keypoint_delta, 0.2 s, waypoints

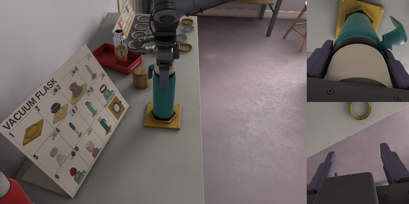R 196 485 1177, -1 100 0, 40 1 92, 73. L 35 537 707, 0 100 0, 6 0 100, 79. Base. Camera 738, 0 68 73, 100 0 0

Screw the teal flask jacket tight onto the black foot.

R500500500 L500500500501500513499500487 B500500500
